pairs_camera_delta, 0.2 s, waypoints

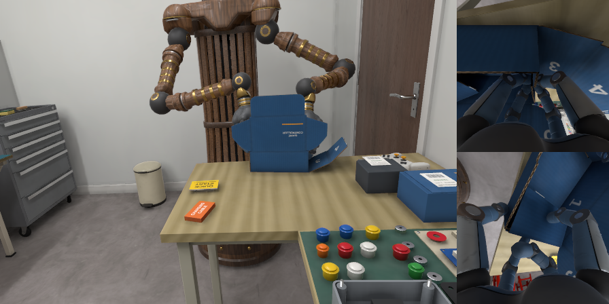R 103 -17 1224, 17 99 -3, -45 5 -89, 32, tips 0 -78 180, 52 0 179, 0 -26 113, -22 0 179. L 308 13 1152, -4 98 -18, 85 13 51, 2, tips 0 10 177, 10 -3 177, -1 -11 178, -11 1 177. Base. Camera 440, -8 -95 -31

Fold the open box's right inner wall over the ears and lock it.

R: position x=-7 y=-10 z=-1 rotation rx=-6.6 ry=-1.1 rz=-10.1 grip=-15 thumb thumb_x=+0 thumb_y=+15 thumb_z=-3 index index_x=-1 index_y=+4 index_z=+1 middle middle_x=+0 middle_y=+0 middle_z=+0 ring ring_x=+0 ring_y=+0 ring_z=+0 | L: position x=-1 y=+8 z=+3 rotation rx=+0.6 ry=+0.2 rz=+0.0 grip=-2 thumb thumb_x=+0 thumb_y=-24 thumb_z=-17 index index_x=-35 index_y=+3 index_z=-28 middle middle_x=+0 middle_y=+36 middle_z=-28 ring ring_x=+35 ring_y=-1 ring_z=-27 | base forward=+0 left=+0 turn_left=+0.0
